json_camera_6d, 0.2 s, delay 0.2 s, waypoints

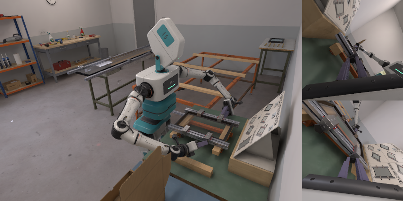R 317 262 1144, 79 -4 62, 53 -48 -70, 23. L 530 116 1403, -57 41 -71, -36 -91 -23, 23. Base. Camera 880, -5 -88 -47
{"right": {"position": [0.317, 0.262, 1.144], "rotation": [-0.324, -0.876, 0.357, 0.525, -0.480, -0.702], "gripper": 0.023}, "left": {"position": [0.530, 0.116, 1.403], "rotation": [0.737, -0.121, -0.665, -0.356, -0.906, -0.230], "gripper": 0.023}, "base": [0.000, 0.000, 0.000]}

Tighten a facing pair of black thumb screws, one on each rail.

{"right": {"position": [0.319, 0.262, 1.144], "rotation": [-0.136, -0.981, 0.141, 0.703, -0.196, -0.684], "gripper": 0.018}, "left": {"position": [0.529, 0.117, 1.403], "rotation": [0.579, -0.407, -0.707, -0.579, -0.815, -0.005], "gripper": 0.017}, "base": [0.000, 0.000, 0.001]}
